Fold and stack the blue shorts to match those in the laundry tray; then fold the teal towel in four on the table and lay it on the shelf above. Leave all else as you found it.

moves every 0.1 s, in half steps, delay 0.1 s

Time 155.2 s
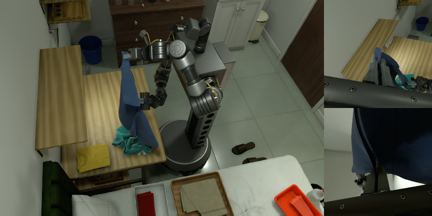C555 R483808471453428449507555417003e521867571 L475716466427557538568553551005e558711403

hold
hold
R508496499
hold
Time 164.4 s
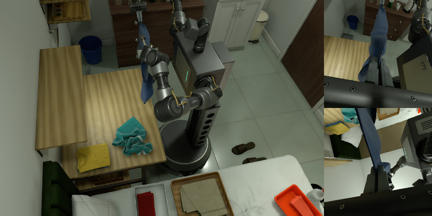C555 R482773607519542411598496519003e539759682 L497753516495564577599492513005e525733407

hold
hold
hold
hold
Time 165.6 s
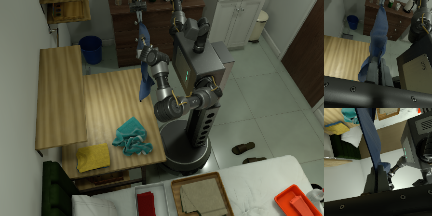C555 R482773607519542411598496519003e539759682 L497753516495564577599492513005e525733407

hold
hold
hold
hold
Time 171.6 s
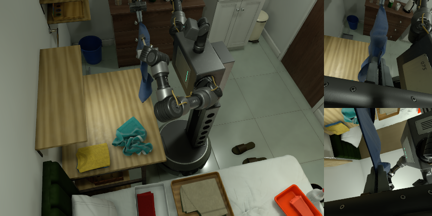C555 R482773607519542411598496519003e539759682 L497753516495564577599492513005e525733407

hold
hold
hold
hold
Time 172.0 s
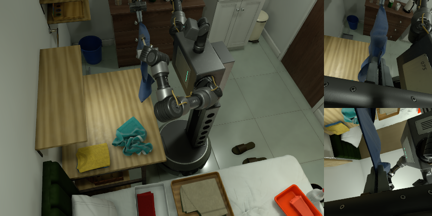C555 R482773607519542411598496519003e539759682 L497753516495564577599492513005e525733407

hold
hold
hold
hold
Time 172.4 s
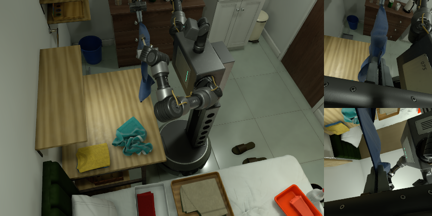C555 R482773607519542411598496519003e539759682 L497753516495564577599492513005e525733407

hold
hold
R486494487499502504500 L486498485500500502500
R470490474501504506500 L471498470499498506500
R453486459501504508500 L454498453499496508500e520500481
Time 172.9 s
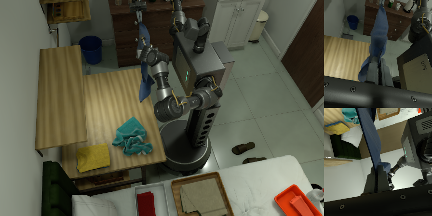C555 R481773606518542411598497519003e538759682 L497753516495564577599493513005e525733407

R442484449500506510500 L445500443499494508500e522500480
R441482447500506510500 L445500443499494508500e520500481
R446482452502506511500 L450500450499494508500
R452486461501506508500e385568471 L457498458499494508500
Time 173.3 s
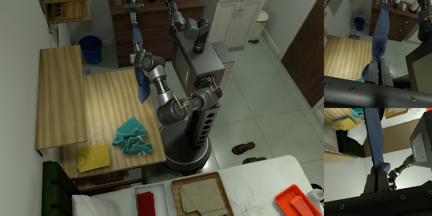C555 R469769595512544411599504515003e520765679 L485753504488564576599499516005e529733402

R459490468501506508500e372588456 L462498463499496508500
R463490469501504508500e387566451 L466498465499496508500
R465492467503502507500e424522460 L466500465499496506500
R461490458503504509500e443502465 L461500456497496506500
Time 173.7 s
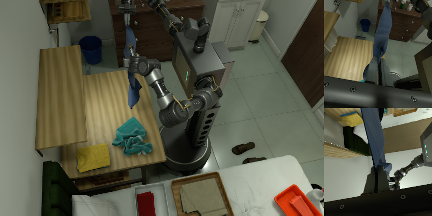C555 R460767589507545411599509512003e498778671 L477753497482564575598504519005e531734401

R450488448502506511500e445492466 L453496447498494510500
R439488442502506513500e446484462 L446496441498494512500
R433492441502506513500e452480465 L442500439498492510500
R431494441502508513500e457478466 L440500438498492510500
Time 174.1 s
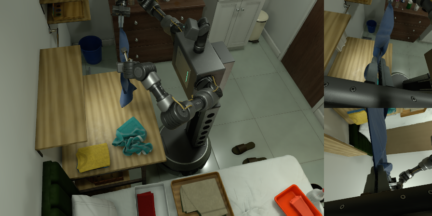C555 R451765580502546411598515510003e489776665 L468752488477563574597510522005e532734400

R433498443502508513500e461480467 L442500441498492510500
R435496442500506512500e465476467 L444498441496492511500
R437498442500506512500e466480465 L446500439496492511500
R437498442500506512500e462486461 L444500439498492512500
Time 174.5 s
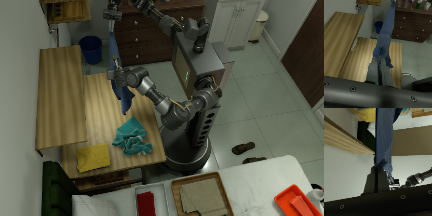C555 R437765567495547412597523507003e480771658 L455753476469562572595517527005e533734400

R437502442500506512500e460490452 L444502441498492512500
R433502441500506512500e460490450 L444504441498492512500
R433502441500506512500 L446504441498492512500
R435500442500506512500 L446506439498490512500
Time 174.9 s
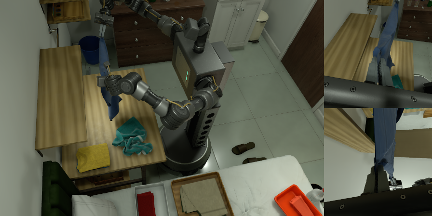C555 R424765555488547413595531504003e472768648 L444753464460560569592525531005e532734400

R438500440500504510500 L448504442496490511500
R438504440500504510500 L450506442496492509500
R437504442500506512500 L450506442498492510500
R446504452500506510500 L456506449498492510500
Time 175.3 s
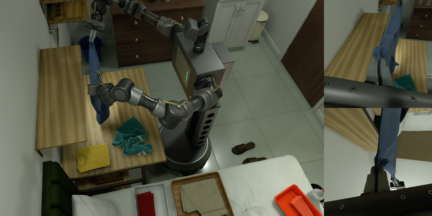C555 R410765541482547413592538502003e462766633 L431755451451558565587533537005e528735403

R460502464501504508500 L468504464499494508500
R479500482 L483500481
R493498495 L495498493500498502500
L502496500
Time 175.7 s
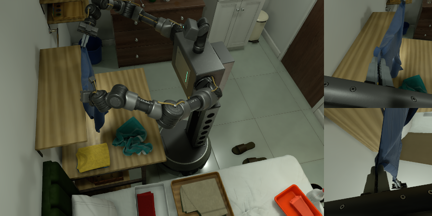C555 R402766534478546414591542500003e460765627 L425756444447556563585536539005e526736404

hold
hold
hold
R501516508 L501516504
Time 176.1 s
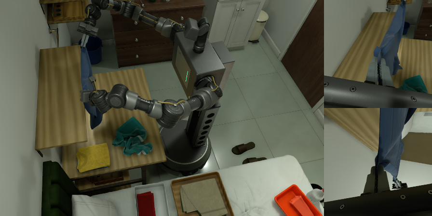C555 R402766535478546414591542500003e460765628 L425755444446556563584537539005e526736404

R501534518 L501534514
R501552531500502500500 L501554527
R499562540 L501562539498498502500
R501562553 L501564551e502536480
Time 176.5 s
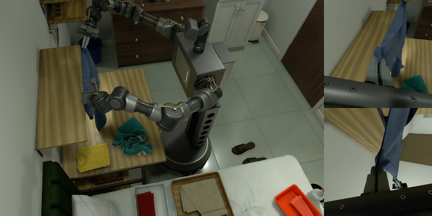C555 R402772538478546414591542499003e461769631 L425762447446556563584537539005e526740401

R503556562 L503556560499498504500
R506548568 L506548566
R507544572 L508542570499498504500
R507542572 L507540572
